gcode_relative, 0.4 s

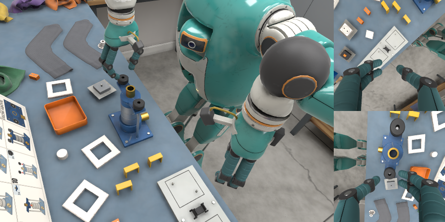R 389 46 202, -1 -1 -100, 97 25 -1, 39, tips 0 -29 145, 12 28 146, -12 28 146. L 314 425 242, 0 0 -100, -72 -70 0, 30, tips 0 24 145, 12 -24 147, -12 -24 147. Base. Camera 560 542 629, -38 -55 -75, -88 45 12

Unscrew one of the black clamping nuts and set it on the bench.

T1 G91 G1 X-0.5 Y-1.3 Z-22.8 A0.0 B0.0 C0.0 S32.0
T1 M100 (thumb) 0.0 6.8 -0.1
T1 M100 (index) 0.0 -6.9 -0.1
T1 M100 (middle) 0.0 -6.9 -0.1
T2 G91 G1 X0.0 Y0.0 Z0.0 A0.0 B0.0 C0.0 S30.7
